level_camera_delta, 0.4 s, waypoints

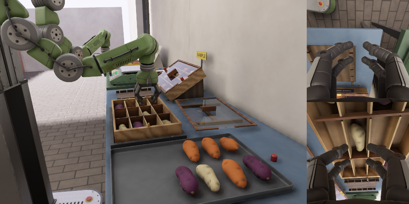R -39 288 935, -5 97 24, -99 -1 -16, 36, tips 18 -26 147, 18 26 146, -18 25 146, -18 -25 146. L -326 256 1470, 0 100 0, -19 0 98, 19, tips 19 17 146, 18 -17 146, -18 -17 146, -18 16 147. Base. Camera 398, -1 31 95, 100 4 0

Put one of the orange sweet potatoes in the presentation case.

R500485500473499495500t500500500i500501500m500501500r500499500 L500500500t500500500i500500500m500500500r500500500 B500500500
